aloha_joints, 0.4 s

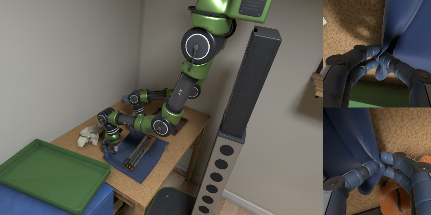R joints -20 7 72 11 -100 28, 456 -77 48, 26 -4 -96, 96 -13 27, 0, tips 0 -5 142, 12 11 145, -12 12 144. L joints -6 7 70 -1 -102 -1, 484 177 48, 27 -3 -96, -95 13 -27, 0, tips 0 11 144, 12 -5 145, -12 -4 147. Torso joints 816. Base. Camera -36 956 939, 25 -81 -52, -92 -37 13
[-0.111, 0.130, 1.230, -0.013, -1.785, -0.025, 0.00, 0.000, 0.011, 0.144, 0.012, -0.005, 0.145, -0.012, -0.004, 0.147, -0.355, 0.117, 1.249, 0.199, -1.745, 0.485, 0.00, 0.000, -0.005, 0.142, 0.012, 0.011, 0.145, -0.012, 0.012, 0.144, 0.816, 0.000, 0.000, 0.000]

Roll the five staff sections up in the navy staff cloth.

[-0.112, 0.171, 1.146, -0.012, -1.764, -0.024, 0.00, 0.000, -0.007, 0.135, 0.012, 0.009, 0.139, -0.012, 0.013, 0.138, -0.347, 0.151, 1.176, 0.201, -1.729, 0.473, 0.00, 0.000, 0.008, 0.135, 0.012, 0.000, 0.140, -0.012, 0.001, 0.140, 0.816, 0.000, 0.000, 0.000]
